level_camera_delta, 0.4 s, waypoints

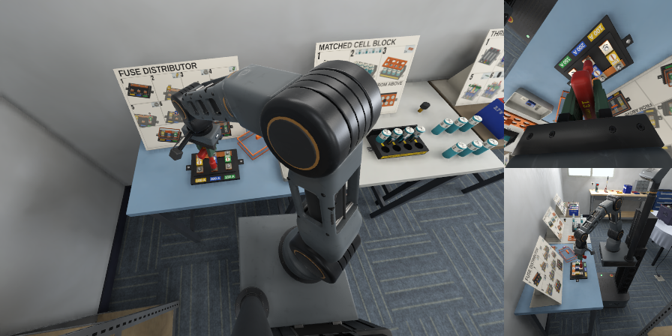R -142 501 359, 0 100 -1, -92 1 38, 20. Base. Head -4 60. Camera 649, 0 87 50, 100 0 0

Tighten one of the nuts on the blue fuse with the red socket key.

R500514500500500500480 B500500500 E501500
